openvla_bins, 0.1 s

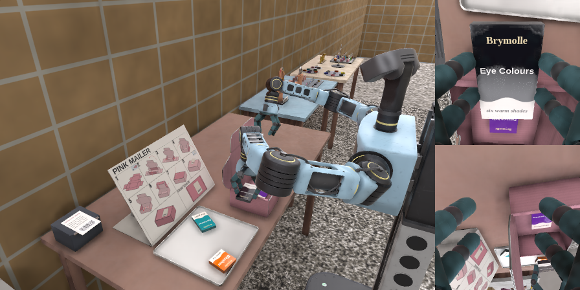R 222 -64 1440, -18 98 11, 80 21 -56, 53, tips 19 -35 131, 19 35 131, -19 34 131, -19 -35 131. L 110 167 1129, 1 90 45, -90 -18 39, 51, tips 19 33 131, 19 -34 131, -19 -34 131, -19 33 131. Base. Camera 789, -2 -89 -46

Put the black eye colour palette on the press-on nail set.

128 128 128 128 128 128 123 128 128 128 128 128 128 128 128 128 128 128 128 138 120 145 127 129 129 82 128 128 128 128 128 128 128 128 128 128 128 128 128 128 128
